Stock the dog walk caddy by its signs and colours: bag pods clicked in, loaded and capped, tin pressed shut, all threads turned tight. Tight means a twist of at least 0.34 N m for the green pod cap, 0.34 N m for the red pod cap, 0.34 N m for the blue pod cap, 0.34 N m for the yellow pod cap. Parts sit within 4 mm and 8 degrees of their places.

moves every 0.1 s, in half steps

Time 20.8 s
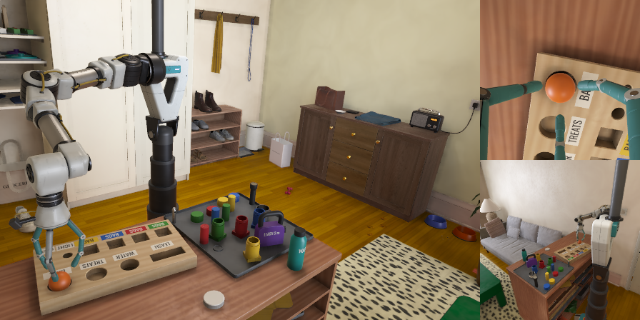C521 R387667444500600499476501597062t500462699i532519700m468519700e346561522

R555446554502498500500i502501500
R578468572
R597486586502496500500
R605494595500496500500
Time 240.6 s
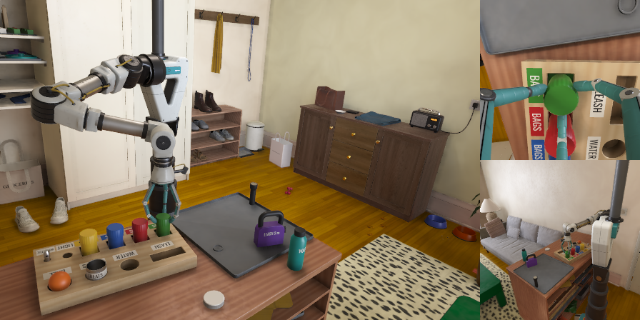C521 R442668518500600500506500400045t500472698i527512699m477518699e353573521

R503506505500552500500i465488489m525473489
R503506505502540500500i464491489m523471489
R501498502500488500500i463493489m522469489
Ri462494489m521467489
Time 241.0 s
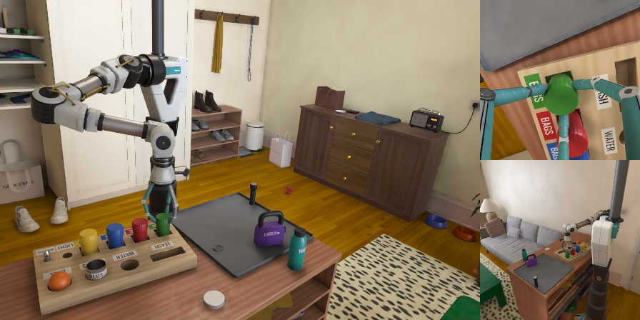C521 R442668518500600500483500401045t500472698i528510699m478519699e353573521

hold
hold
hold
R497498503502500500500t500513497i480494495m516485495
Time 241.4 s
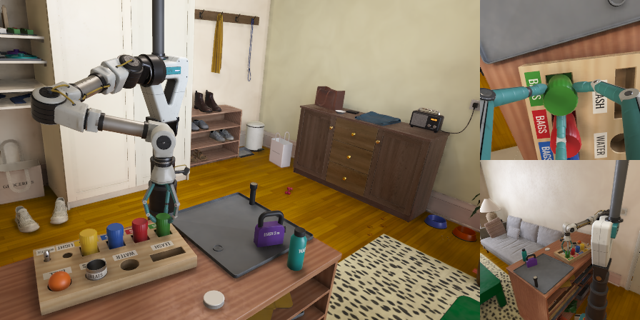C521 R442667518500600499494499400045t500472698i526513699m475517699e353573521

R498496501502496500500t500501500i498499500m502498500
R498496501502496500500t500499500i501500500m499500500
R500494502500494500500t500499500i501501500m499500500
Rt500499500i501501500m498501500
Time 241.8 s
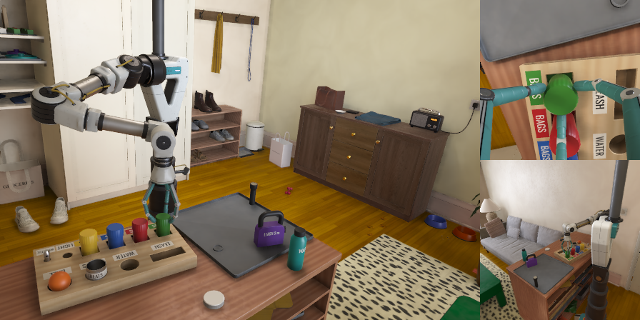C521 R442667518500600500496500400049t500470699i528513699m474518700e353573521

R500490502t500498500i501501500m498501500
R500482502t500496500i502502500m497501500
R501470504t500498500i502501500
R507454512t500498500i502502500m498500500
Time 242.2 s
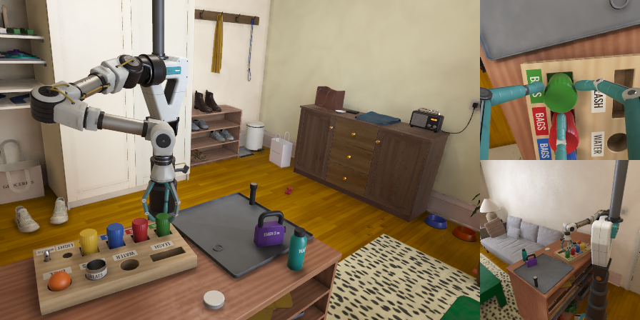C521 R442665518500600500497500400055t500466699i530515699m471519700e352572521

R519440523i501502500m498500500
R542438547t500498501m498499500
R567444571t500501501i497500500m502497500
R588458590t500504501i496499501m504497500e589528480
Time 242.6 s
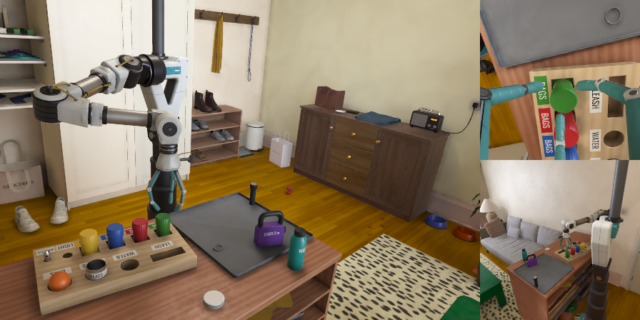C521 R447656524500600500497500400057t500465699i530517699m470518700e356573519

R599470603t500505500i496498500m504497500
R604480607m503498499
R605486611t500510498i488493497m513493497
R605490611t500503499i497498499m503498499
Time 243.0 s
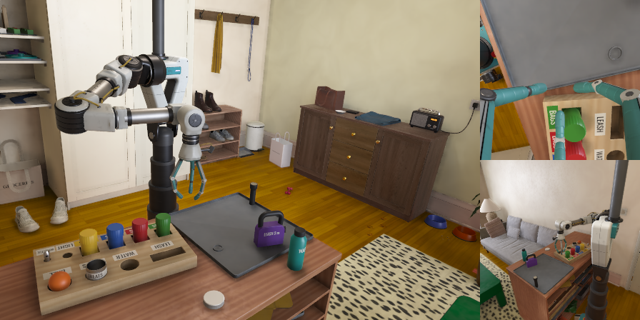C521 R464653540500600500497500400041t500473699i524513699m477513698e376580517

R605492611t500498500i502501501m497502501
R605492611t500495501
R605492613e640532527
R605492613e638524532
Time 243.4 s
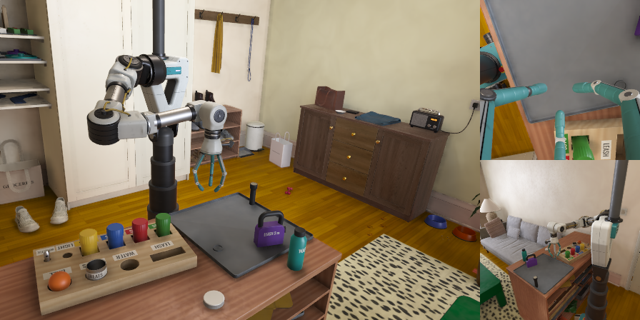C521 R481652557499600500497500400045t500471699i525514699m475515699e399587519

R607492611
R605494611
R605492611
R605494611
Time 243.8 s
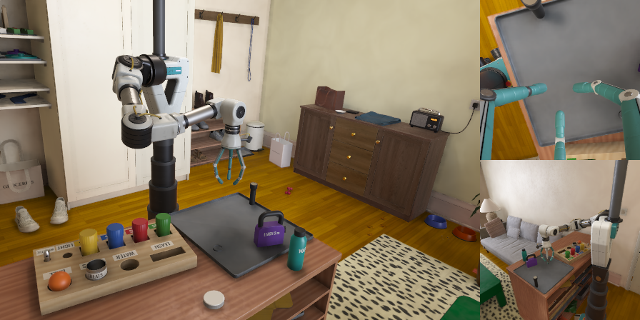C521 R496651573499600500497500400046t500471699i525514699m475515699e422590527

R605498611e621506572
R603506611e615504578
R602514608e606504582
R587528594e587510578
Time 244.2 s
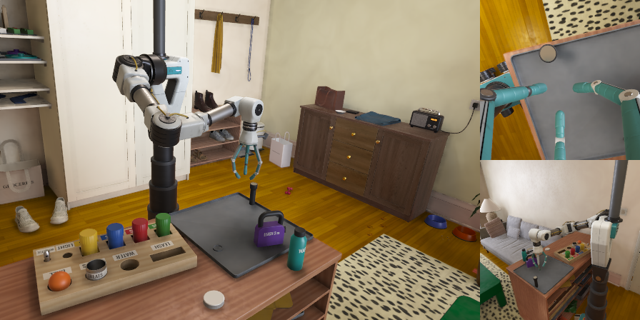C521 R516652592499600500497500400046t500471699i525514699m475515699e442591540

R569540576
R544544549
R523540526
R508526510
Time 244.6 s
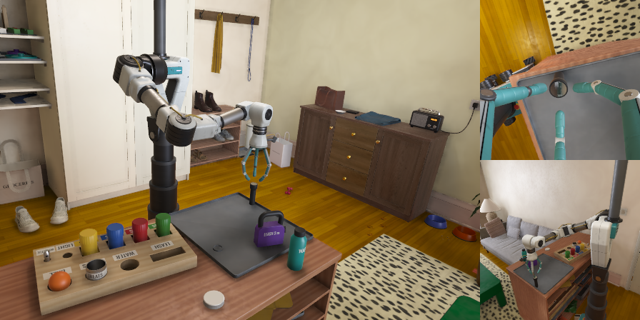C521 R525658602499600500497500400046t500471699i525514699m475515699e451594549

hold
hold
hold
hold
R499504504
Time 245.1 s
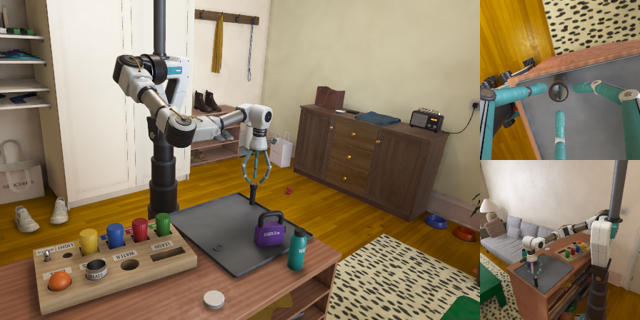C521 R525660602500600500497500400046t500471699i525514699m475515699e450595549

R499512506
R497524505
R497532505
R497530505
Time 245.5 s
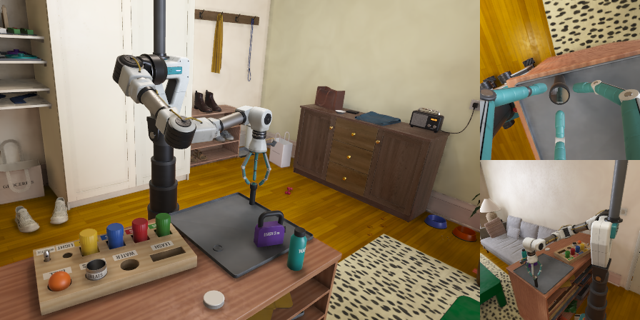C521 R525663602500600500497500400046t500471699i525514699m475515699e450597550

R499524504t500502500i498499500m502499500
R501516504t500504500i496498500m504498500
Rt500504500i496498500m504498500
R500504502t500504500i496498500m504498500
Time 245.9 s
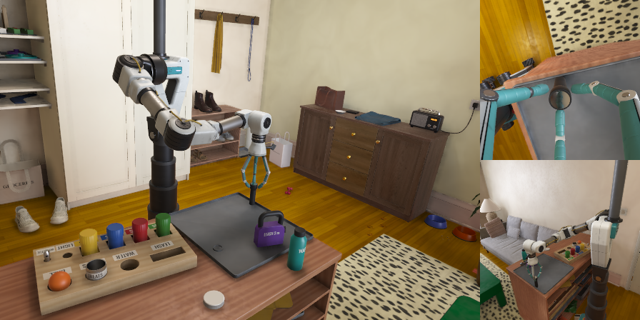C521 R525667603500600500497500400038t500474699i522513699m478513699e450598550

Rt500504500i496498500m504498500
Rt500504500i496498500m504498500
Rt500504500i496498500m504498500
Rt500502499i497498499m502498499
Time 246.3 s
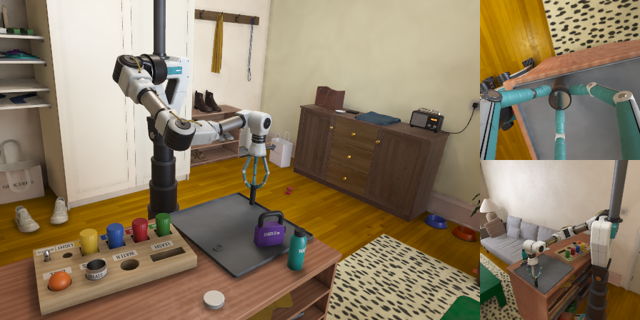C521 R525667602500600500497500400031t500478700i519511700m481511700e449598550

Rt500506498i491495497m509495497
R499494504t500511496i484491494m515491494
R499482504t500513496i483490494m518490494
R494462499
